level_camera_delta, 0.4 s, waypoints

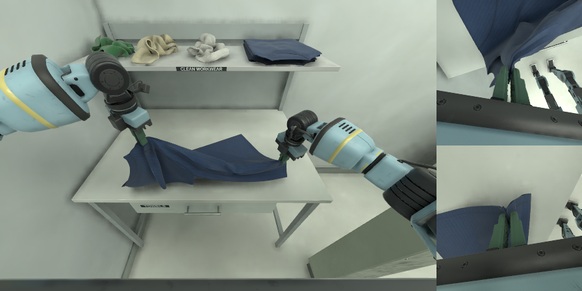R 278 508 453, 0 100 10, 40 9 -91, 6. L -242 324 374, -2 99 10, 84 7 -53, 7. Base. Head 0 43. Camera 1414, 0 68 73, 100 0 0

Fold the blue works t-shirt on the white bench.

R508457502511507502499 L486491517511514504499 B500500500
